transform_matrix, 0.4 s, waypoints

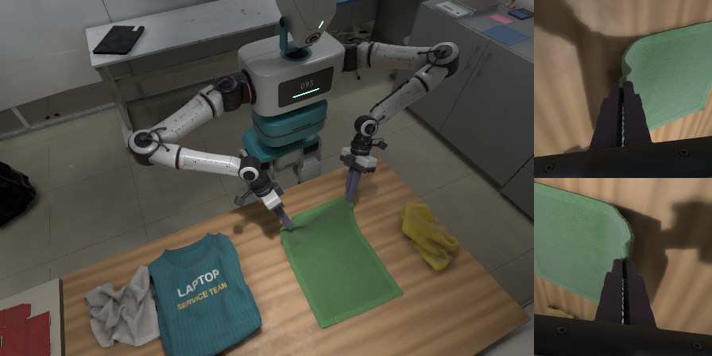R 412 -206 919, 38 31 -87, -93 9 -37, 3. L 417 42 918, 36 -32 -88, 93 4 37, 3. Base. Camera 870 -481 1835, -57 26 -78, 44 90 -3
right matrix: 0.035 -0.926 0.375 0.412 -0.947 0.090 0.310 -0.206 -0.320 -0.366 -0.874 0.919; gripper: 0.003
left matrix: 0.084 0.929 0.359 0.417 0.946 0.039 -0.322 0.042 -0.313 0.367 -0.876 0.918; gripper: 0.003
base: 0.000 0.000 0.000

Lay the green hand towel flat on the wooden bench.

right matrix: 0.016 -0.967 0.253 0.316 -0.943 0.069 0.327 -0.203 -0.334 -0.244 -0.911 0.848; gripper: 0.000
left matrix: 0.068 0.968 0.242 0.322 0.942 0.018 -0.336 0.044 -0.329 0.251 -0.910 0.848; gripper: 0.005
